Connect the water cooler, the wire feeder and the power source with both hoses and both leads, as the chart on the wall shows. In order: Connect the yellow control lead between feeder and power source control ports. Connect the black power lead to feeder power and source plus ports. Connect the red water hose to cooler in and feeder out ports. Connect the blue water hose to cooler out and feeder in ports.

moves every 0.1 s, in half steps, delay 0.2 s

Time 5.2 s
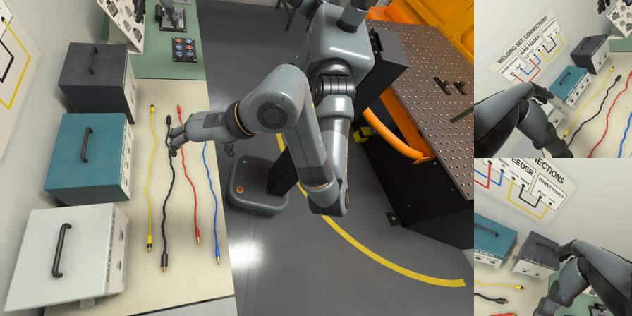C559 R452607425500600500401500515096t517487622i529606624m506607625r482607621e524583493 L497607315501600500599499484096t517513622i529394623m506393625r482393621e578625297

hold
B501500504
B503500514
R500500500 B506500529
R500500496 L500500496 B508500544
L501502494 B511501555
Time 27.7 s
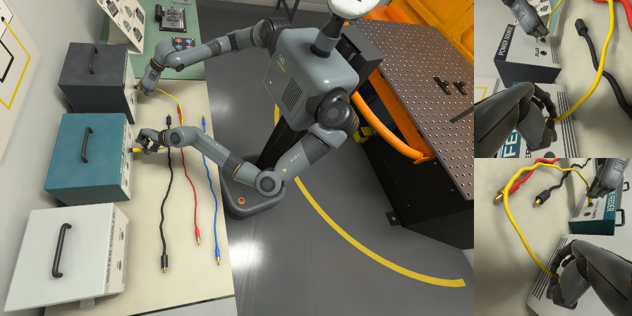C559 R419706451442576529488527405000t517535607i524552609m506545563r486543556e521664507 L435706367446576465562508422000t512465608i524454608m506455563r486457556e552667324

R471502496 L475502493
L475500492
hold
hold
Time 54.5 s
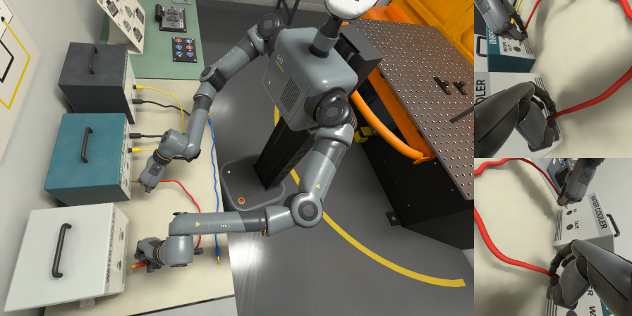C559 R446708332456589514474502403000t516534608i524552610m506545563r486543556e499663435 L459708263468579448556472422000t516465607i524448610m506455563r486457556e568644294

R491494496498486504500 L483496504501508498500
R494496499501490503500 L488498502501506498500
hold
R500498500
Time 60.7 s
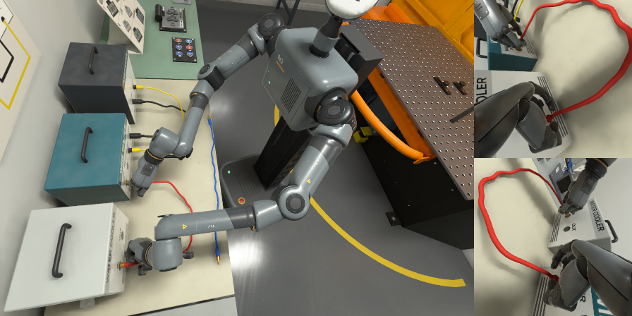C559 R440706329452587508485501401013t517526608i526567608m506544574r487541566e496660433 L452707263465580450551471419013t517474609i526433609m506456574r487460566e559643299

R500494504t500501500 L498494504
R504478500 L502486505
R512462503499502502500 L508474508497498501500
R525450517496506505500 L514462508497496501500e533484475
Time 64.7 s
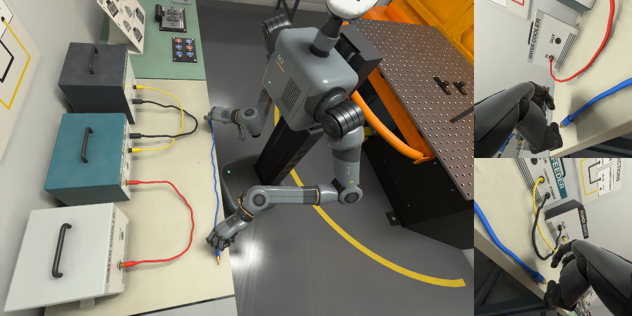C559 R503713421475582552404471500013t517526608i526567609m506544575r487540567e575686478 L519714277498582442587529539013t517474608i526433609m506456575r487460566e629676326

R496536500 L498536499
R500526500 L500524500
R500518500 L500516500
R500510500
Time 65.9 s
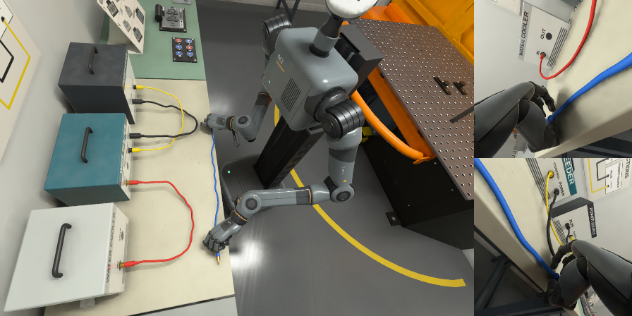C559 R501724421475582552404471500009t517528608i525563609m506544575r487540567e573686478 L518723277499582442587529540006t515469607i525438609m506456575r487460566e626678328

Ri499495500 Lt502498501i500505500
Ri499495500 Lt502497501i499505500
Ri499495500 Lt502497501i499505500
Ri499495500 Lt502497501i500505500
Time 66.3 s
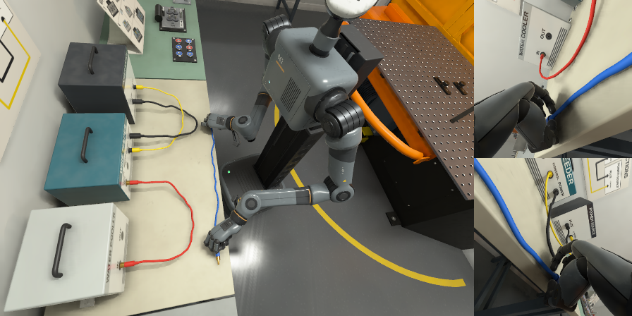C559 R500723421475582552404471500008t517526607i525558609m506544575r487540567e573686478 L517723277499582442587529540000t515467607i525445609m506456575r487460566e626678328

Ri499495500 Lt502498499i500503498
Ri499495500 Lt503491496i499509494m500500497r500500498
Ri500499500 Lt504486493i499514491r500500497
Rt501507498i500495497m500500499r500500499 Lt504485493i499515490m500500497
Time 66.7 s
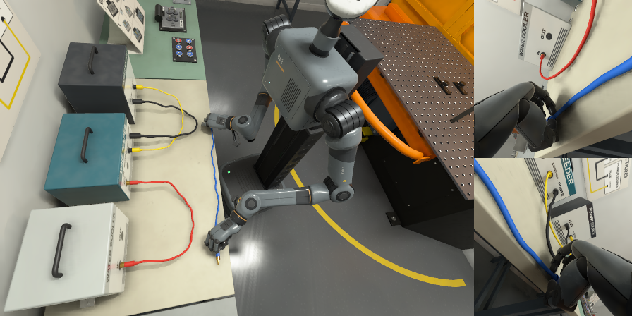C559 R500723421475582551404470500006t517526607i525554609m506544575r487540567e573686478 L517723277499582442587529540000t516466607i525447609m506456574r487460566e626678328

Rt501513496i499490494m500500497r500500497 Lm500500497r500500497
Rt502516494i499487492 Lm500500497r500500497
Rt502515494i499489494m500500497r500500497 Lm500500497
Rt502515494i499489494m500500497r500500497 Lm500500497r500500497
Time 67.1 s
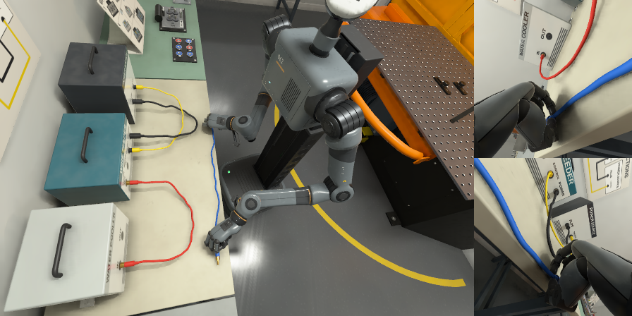C559 R501723421475582552404471500001t517530607i524550606m506544572r487540564e574686478 L517723277499582442587529540000t516465607i524447609m506456570r487460562e626679328

Rt502516494i499489494m500500497r500500497
Ri499488493m500500497r500500497 Lm500500497r500499497
Rt503517493m500500497r500500497
R495502502 L501504498m500500497r500499498
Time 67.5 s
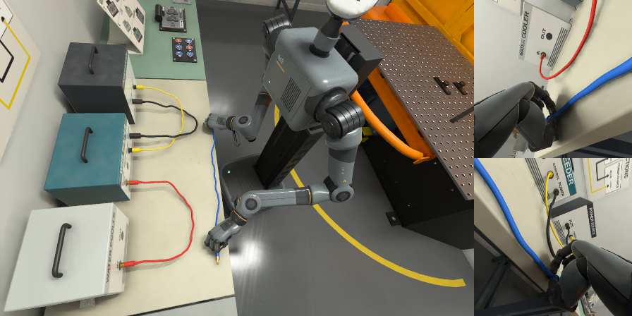C559 R501723421475582552404471500000t517530608i524549607m506544569r487540561e574686478 L517723277499582442587529540000t516465607i524447609m506456567r487459559e626678328

R494490499i499488492m500500497r500501498 L501494498
R492472499 L500480500
R489448491500494500500t503519492i499487491m500501497r500501499 L494458499499504497500t504487494i499513491m500499499r500499499e505486478
R487434486502488496500t502516493i499488492r500501499 L491444501499510497500t503492497i500509495e506478466
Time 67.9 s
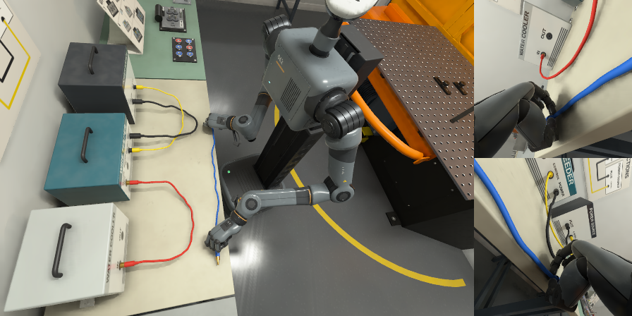C559 R500721421475582552404471500000t517531608i524549608m506544565r487541558e574686477 L517722276499582442587529540000t516465607i524447609m506456564r487458557e626678328

R482424477504480495500t501511495i499492495 L487436501500520496500t502494498i499507496
R477422466505472493500t501509496i499493496r500501499 L482432501501528492500
R470424459503468493500t502510496 L475430502499534491500t502492497i499508495
R465430455503468493500t502512495i499491495e457514473 L472434505499536491500
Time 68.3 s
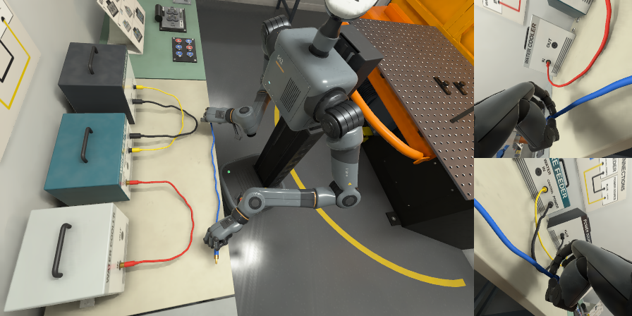C559 R496705416471582549404475485000t517531608i524549608m506545563r487542557e570688476 L514708277494582443593526527000t516465607i524447609m506455563r486457556e628671318

R461436448503468493500t502514494i499490493e450514463 L467436505499534491500
R459444443503468493500t502516493i499488492e443512456 L462438508499534491500t503491496i499510494
R458454436503468493500t503517492i499487491e422510460 L457444508500534489500t503489495i499511493
R455462433503468493500t503518491i499486490e418506458 L450450509500534489500t503488494i499513492
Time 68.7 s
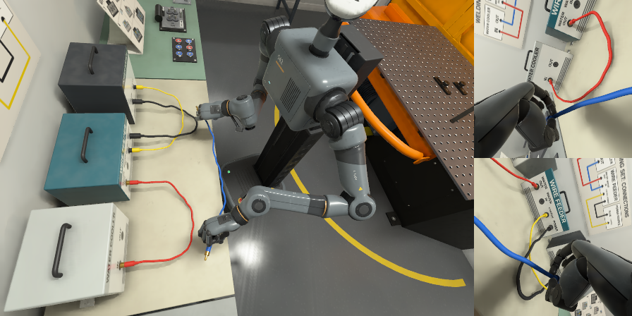C559 R488691404464583544410481462000t517531608i524549608m506545563r486543556e560690468 L506695278485582445598519502000t516465607i524447609m506455563r486457556e626658304

R452470429503468493500t503516492i499487491e415498459 L443458510499534491500t504486494i499514491
R453480427503468493500t503518491i499486490e399490472 L438468513501534492500t504485493i499515490
R452490425503466493500e383478484 L435480515501536492500
R449498426502466490500e393472487 L433492515501536492500t504484492
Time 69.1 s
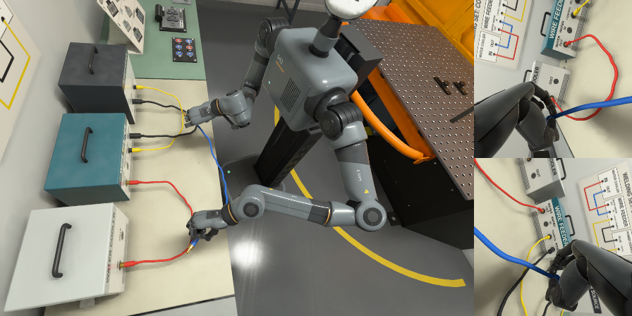C559 R478685389459583537420487441000t516532608i524549608m506545563r486543556e540690459 L494686281477583450596512476000t516465607i524448609m506455563r486457556e617644293

R449506426502468490500e405466488 L431508514501534492500
R451514427501468492500e428470484 L434520513499534491500
R450522429501468492500e450476481 L438532513499534491500
R451530431501468492500 L441540510499534491500
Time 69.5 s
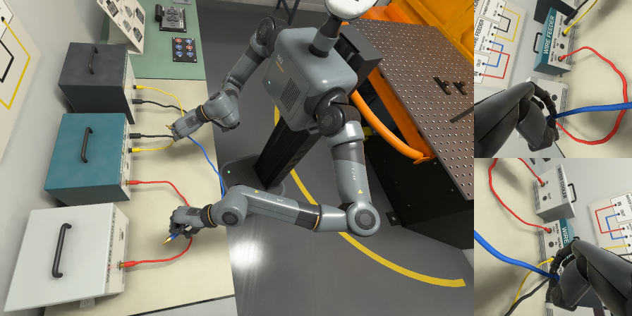C559 R467685372456585530437494423000t516532608i524549608m506545563r486543556e519684455 L479687285470585457587506451000t515464607i524448609m506455563r486457556e602638288

R451540437501468492500 L447546508501534492500
R449550441501466492500 L450550505499534491500
R448558449501466492500 L452554501500534489500
R448562460501470492500 L450552500499534491500
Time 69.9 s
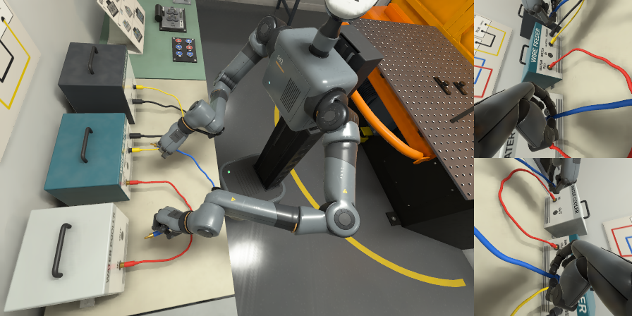C559 R457693357455587521457500410000t516532608i524549608m506545563r486543556e512679450 L467697286466587465572501431000t515464607i524448609m506455563r486457556e587639288

R447556471501478494500 L452544499501526494500
R451546481500486496500 L460536498500514496500
R465532489 L471520496
R477520497498498499500 L483510499
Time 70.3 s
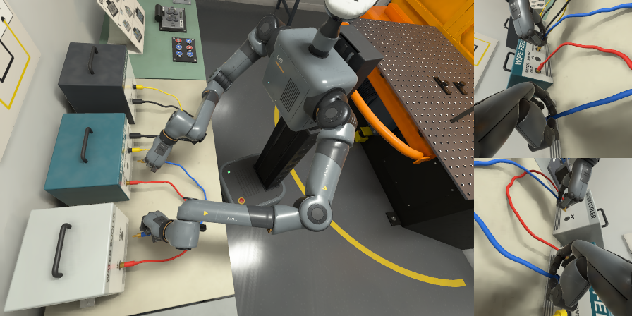C559 R446705350456588516473504404000t516532608i524549608m506545563r486543556e506674447 L456707287464589472558498418000t515464607i524448609m506455563r486457556e571643293

R489508500t503516492i499487491 L492504499t504486494i499514491
Rt502511495i499491494 L498500499t503491496i499510494
Rt502509496i499493496 Lt503493497i500508495
hold
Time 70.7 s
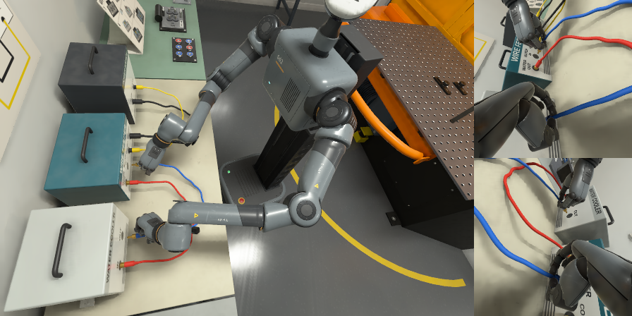C559 R443707349456589515474503403000t516532608i524549608m506545563r486543556e505674446 L454709286464589472558498418000t515464607i524448610m506455563r486457556e567644295

R500500500 L499498502500502500500t503492497
R497500497499496502500 L497494503500506500500
R493498495498492506500 L492490503499508502500
R493498497498492506500 L491492501499508502500
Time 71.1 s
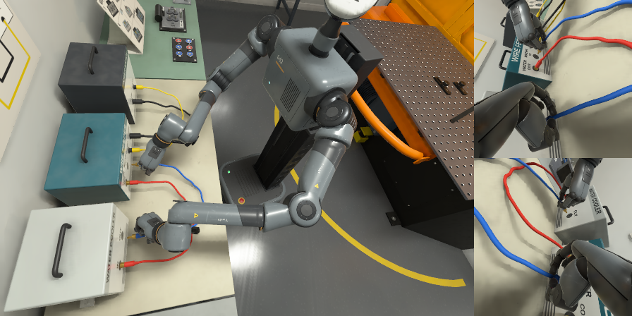C559 R442707349455588514475503403000t516531608i524549608m506545563r486543556e505674446 L454708287463589473556498417000t515465608i524448610m506455563r486457556e567644295

R494500498500494504500 L491496501500508500500
R496500498501496503500
R498500499499498502500
L500498500
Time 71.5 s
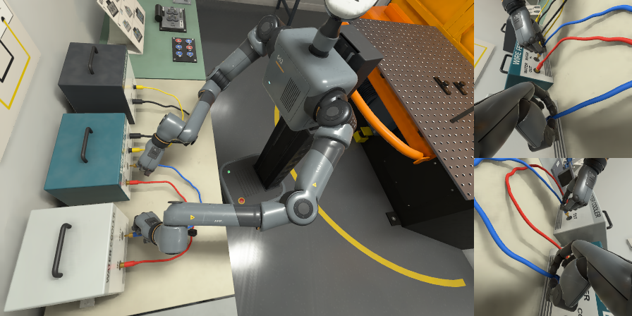C559 R441707348452587511480501402000t516531608i524549608m506545563r486543556e505673446 L452707287461589475552498414000t515465608i524448610m506455563r486457556e565644296

hold
hold
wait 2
R498498499499500502500 L497498501
R496498500 L496498500500498500500
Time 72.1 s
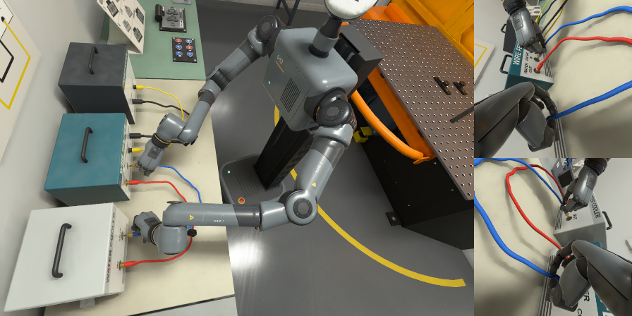C559 R441707348451587511480501402000t516531608i524549608m506545563r486543556e505673447 L452707287461589475552498414000t515465608i524448610m506455563r486457556e565644296

R491500501501500503500 L492500499
R489500500 L490500498
R490500498500500500500 L489500500
R488498497 L489500500
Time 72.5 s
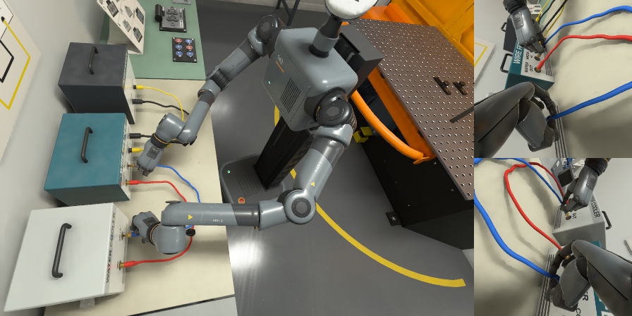C559 R439707348450586511480501402000t516531608i524549608m506545563r486543556e504673446 L450707287462589474552498415000t515465608i524448610m506455563r486457556e563644297

R487498499 L487498499
R486498498t502511495i499491494 L486498498t503490496i499510494
R481500498t502513494i499490493 L482498497t503489495i499511493
R480502500t503515494i499489493 L479500498t504487494i499512492
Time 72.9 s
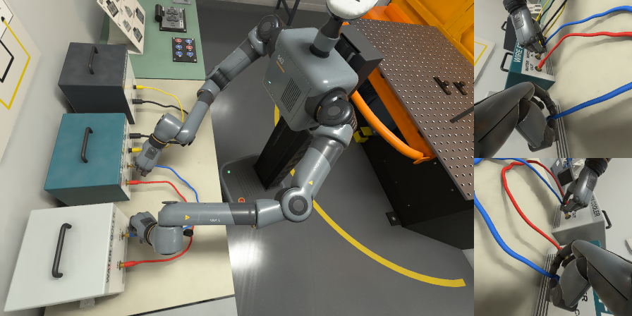C559 R438707347450586511480500402000t516531608i524549608m506545563r486543556e503672445 L449707286462589474553498415000t515465608i524448610m506455563r486457556e560644298

R480502500t503517492i499487491 L481500498t504485493i499514490
R478500499t503518492i499486490 L479498498t504484492i499515489
R474502500 L475498498
R470502498 L471498496
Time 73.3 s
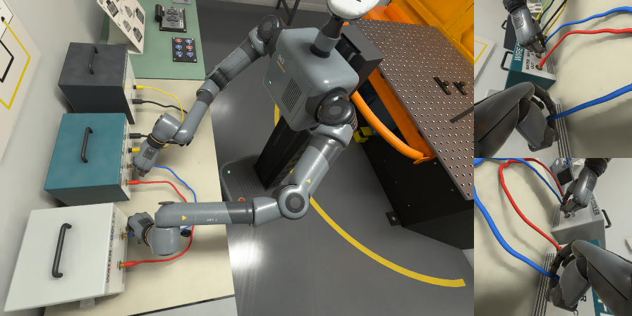C559 R437706347450586510480500402000t516531608i524549608m506545563r486543556e503671444 L447707286462589475552498415000t515465607i524448609m506455563r486457556e558644300

R468502499 L468500497
R468502499 L468500497
R464502498 L465496496
R462502497 L463496495
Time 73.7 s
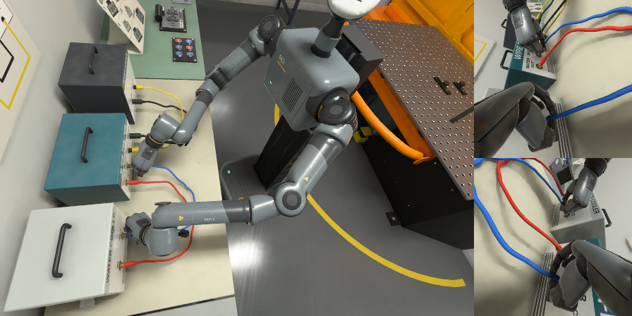C559 R435707347450586511480501402000t516531608i524548608m506545563r486543556e502670443 L446707286462589475552498415000t516465607i524449609m506455563r486457556e555644301

R461502499 L462496497
hold
hold
R478502501 L478498499
R492502503 L493498501
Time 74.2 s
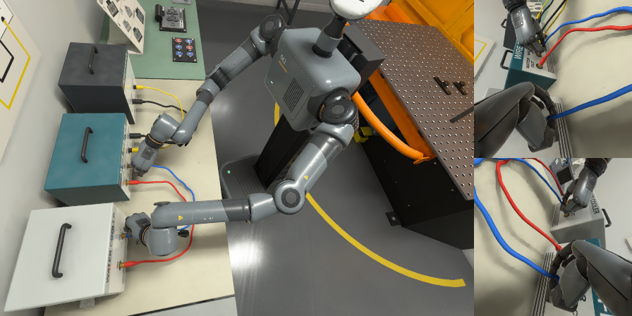C559 R435707346450586510480500402000t517530607i524548607m506545563r486543556e502670443 L446707286462589474553498415000t516466606i524449609m506455563r486457556e554644302

R503502503 L503498503
R511502505 L511498505
R509500504 L509498504
R508500501t504516492i499487491 L508498501
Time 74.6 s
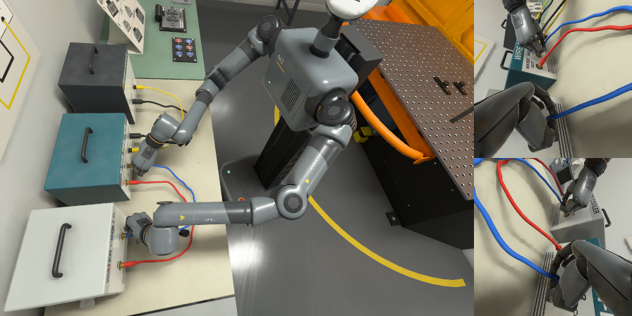C559 R436707347450586510480500402000t516531608i524548608m506545563r486543556e503672445 L446707286461589474552498415000t515465607i524449609m506455563r486457556e559644298

R507498499t504517492i499486490 L508498501
R507498499 L508498501
R507498499 L508498501
hold
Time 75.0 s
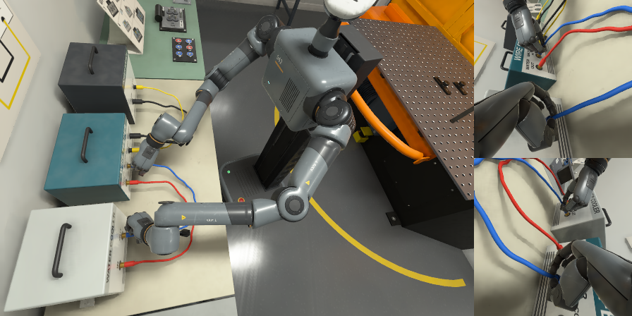C559 R436707347450586511479501402000t515532608i524549608m506545563r486543556e503672445 L447707286461589474552498415000t515465607i524448610m506455563r486457556e560644298

R505498498t504512494i500493493m500499503r500499502 L506498501t504490495i499508493m500501503r500501503
R503498497t503502499i501507498m500500506r500499505 L504498500t503501500i501495497m500502507r500501505
R503498499t502495500i501516501m500498508r500497507 L504498500t502509501i501487499m500500506r500503507
Rt502492501i501516501m500499508r500498507 L504500502t502511502i501486500m500501508r500502507
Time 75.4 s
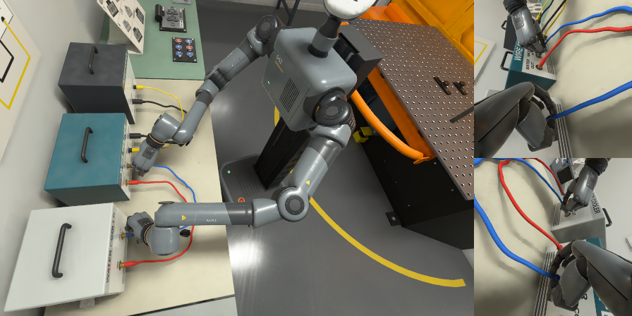C559 R436707347450586511480501402000t515532608i524550608m506544565r487542558e503671445 L447707286461589474552498415000t515464607i524447610m506456565r487458558e559644299

R502498501t502492501i501512502m500500506r500499505 L501500503t501509501i501489501m500500506r500500506
R501498503t501496499i501504500 L498498504t500503499i500496500r500499503
R501486503t500500499r500501502 L498486504
R504468502 L502468505i500501500
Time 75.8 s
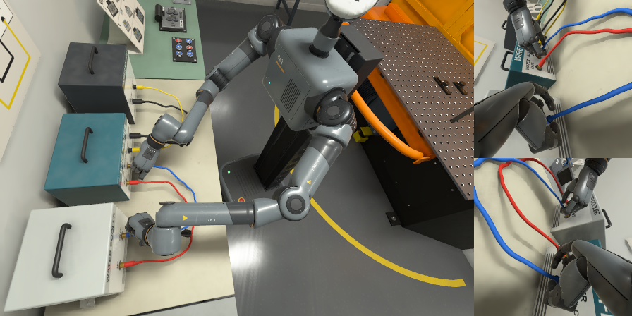C559 R437707347450586510480500402014t517525608i526567609m506543574r487540566e503672445 L448707286462589474553498415013t517474609i526433609m506457574r487460566e560644298

R513446501500500496500 L512448507500506500500
R524434504502500490500t500497500i500503500 L525434508500512500500t500503500i500497500
R544428508504500480500t500491501i501509500 L547428507500520500500t500510502i501491500e545466467
R562430512506500472500t500486505i501514505 L564432508501526498500t500512504i501486504
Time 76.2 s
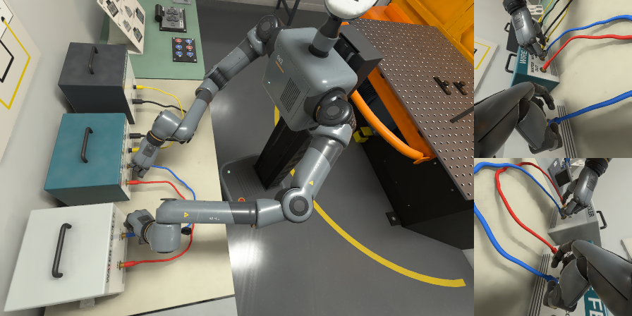C559 R438699347452587510480501402013t517526607i526567609m506544575r487541567e501670445 L449699287461589475550498413013t517474607i526433609m506457575r487459566e564641295

R567446511505500474500t500484511i501516512 L570450508501526498500t500516511i501484512
R561464509505500478500t500484514i501515515 L563466510501522498500t500516514i501485515
R544482508504502485500t500483511i501516510 L545480506503516499500t500518511i501483510
R528490506502502490500t500483504i501513504 L528490506503510499500t500518504i501488505
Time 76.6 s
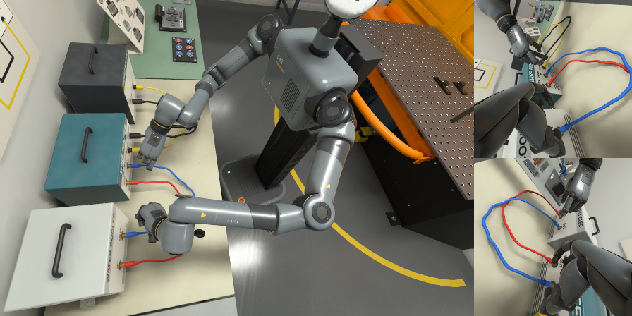C559 R453685350469594514481508402042t517507619i527587621m506544575r487541567e501669444 L463685290457588482533497405042t517493619i527413621m506457575r487459566e576635289

R514496504t500486499i501511500 L514498504t500514499i501490500
Ri501508498 Li501493498
hold
hold
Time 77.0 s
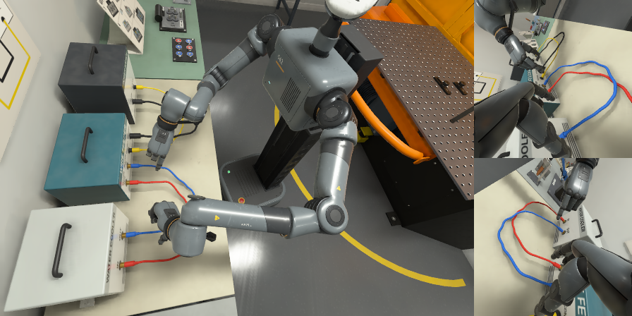C559 R457684351473595515481510402067t517490623i529602625m506544575r487541567e502670444 L467684290456589485528498404066t517510623i528400625m506457575r487459566e579634288

Ri500501500
hold
hold
hold
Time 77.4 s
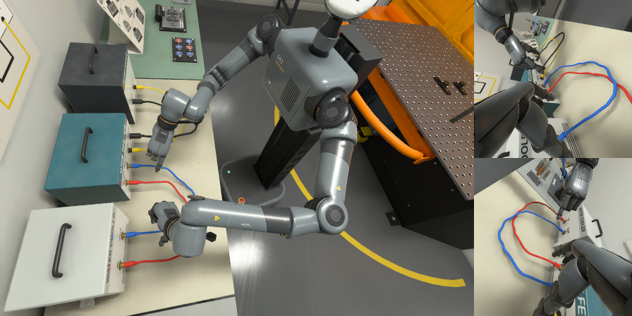C559 R457684351473595515481510402071t517487622i529606623m506544575r487541567e502670444 L467684290456589485528498404068t517512622i529399625m506457575r487459566e579634288

hold
hold
hold
hold
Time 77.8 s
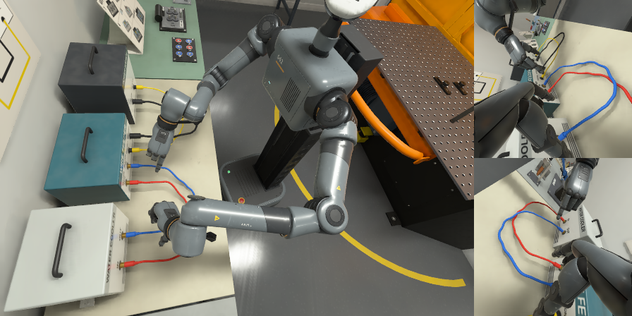C559 R457684351473595515481510402071t517487622i529606624m506544575r487541567e502670444 L467684290456589485528498404068t517512622i529399625m506457575r487459566e579634288

hold
hold
hold
hold
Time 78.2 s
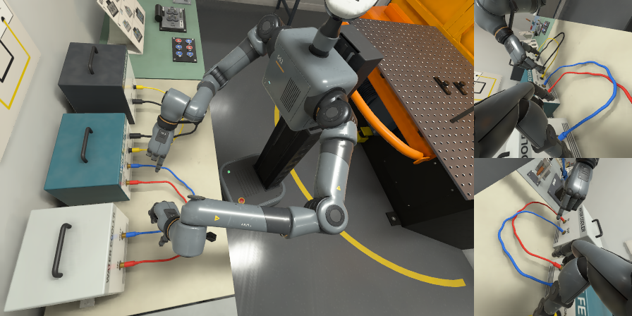C559 R457684351473595515481510402071t517487622i529606624m506544575r487541567e502670444 L467684290456589485528498404068t517512622i529399625m506457575r487459566e579634288

hold
hold
hold
hold
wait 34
done
